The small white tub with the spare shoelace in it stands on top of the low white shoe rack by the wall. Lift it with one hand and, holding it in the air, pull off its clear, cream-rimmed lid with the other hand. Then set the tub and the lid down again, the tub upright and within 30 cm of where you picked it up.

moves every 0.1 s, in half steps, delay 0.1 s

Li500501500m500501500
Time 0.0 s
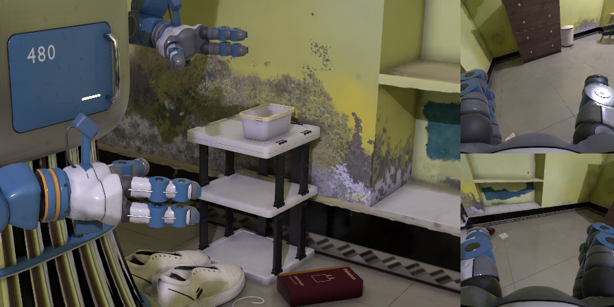C517 R480574468587507549550501413115t500428616i515570617m485570617e401504417 L490556601563507423423515438114t500572616i515429617m485429617e472476640

L500504506500496502500t500495500i500505500m500505500
L503508516498488502500
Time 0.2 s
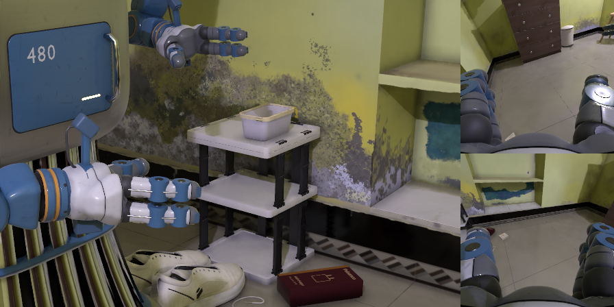C517 R480574468587507549550501413115t500428616i515570617m485570617e401504417 L490556601563507423423515438114t500572616i515430617m485430617e472476640

L504514528498480504500t500495500i500505500m500505500
L505520536496474506500t500496500i500504500m500504500
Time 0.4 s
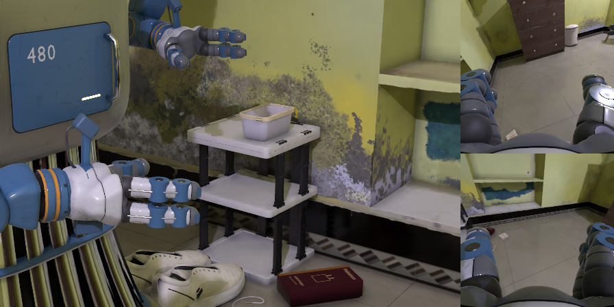C517 R480574468587507549550501413115t500428616i515570617m485570617e401504417 L491557603568507427426513434111t500568616i515434618m485434618e470477641

L507524540497468508500t500498501i500502501m500502501
L507526544497464508500t500492502i500506501m500506501
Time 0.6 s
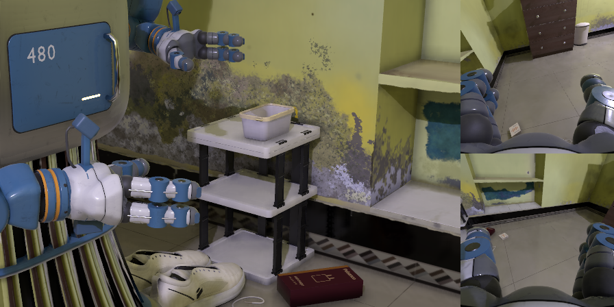C517 R480574468587507549550501413115t500428616i515570617m485570617e401504417 L491560607575508434434510426107t500566616i515436618m485436618e467479642

L508526548497464508500t500499500i500501500m500501500
L508526548497464510500t500495501i500504501m500504501
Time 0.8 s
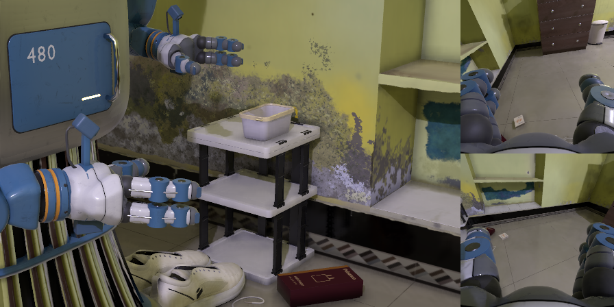C517 R480574468587507549550501413115t500428616i515570617m485570617e401504417 L492562612583510445444507417102t500563617i515438618m485438618e464481643

L510526545497464510500t500492501i500506501m500506501
L508526546497464508500t500502499i500498499m500498499
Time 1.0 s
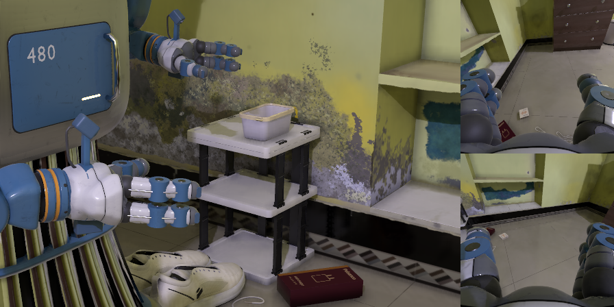C517 R480574468587507549550501413115t500428616i515570617m485570617e401504417 L493565616588512453452505412101t500562617i515439618m485439618e461482643

L508526546497464508500
L508526548497464508500
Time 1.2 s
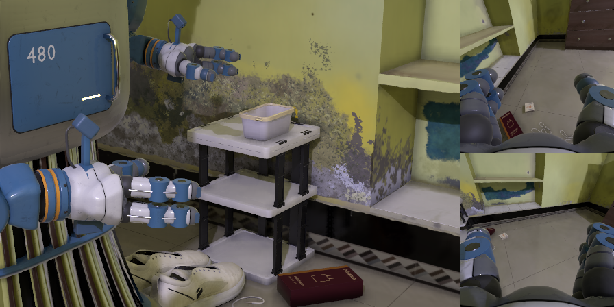C517 R480574468587507549550501413115t500428616i515570617m485570617e401504417 L494568623594515468468502405096t500560618i515441619m485441619e458484644

L508526546497464510500
L508526546497464510500
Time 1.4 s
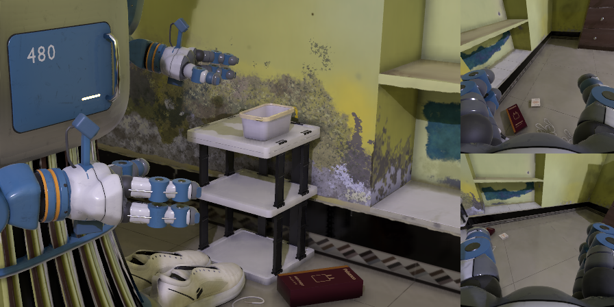C517 R480574468587507549550501413115t500428616i515570617m485570617e401504417 L495570626596517478477500403102t500563617i515438618m485438618e456485644

L510526545497464508500
L510526545497464508500
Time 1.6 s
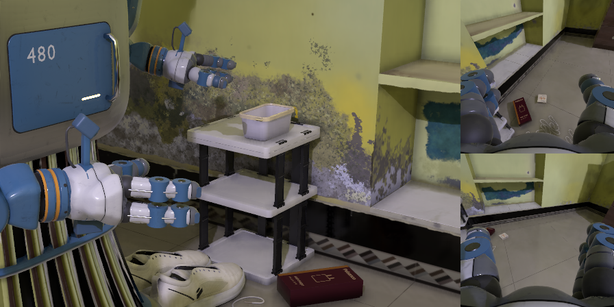C517 R480574468587507549550501413115t500428616i515570617m485570617e401504417 L496574633598521494494498400104t500564616i515437617m485437617e454486644

L508526546497464510500e502510498
L510526545497464510500e520510494
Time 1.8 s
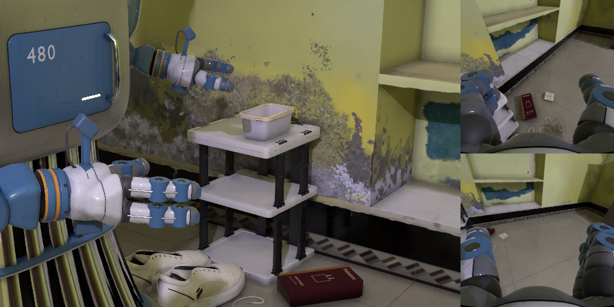C517 R480574468587507549550501413115t500428616i515570617m485570617e401504417 L497576636597523504504497400104t500564616i515437617m485437617e452487644

L510526545497466508500e518508495
L508526548497464508500e508510495
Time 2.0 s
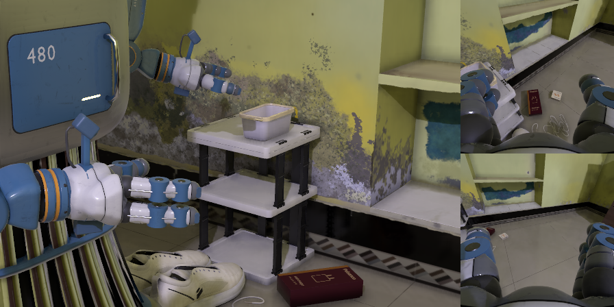C517 R480574468587507549550501413115t500428616i515570617m485570617e401504417 L498580643594528519521495402104t500564616i515437617m485437617e454488643

L510526545497464510500e504508498
L510526545497464510500
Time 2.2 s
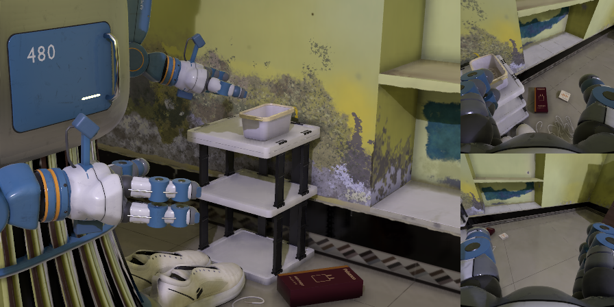C517 R480574468587507549550501413115t500428616i515570617m485570617e401504417 L499583648590531531534495406104t500564616i515437617m485437617e455490643

L510526545497464510500
L510526545497464508500
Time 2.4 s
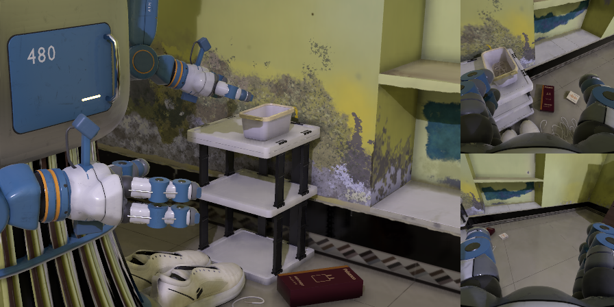C517 R480574468587507549550501413115t500428616i515570617m485570617e401504417 L500586653584535543547495412104t500564616i515437617m485437617e455490643

L510526545497464508500
L510526547497464510500
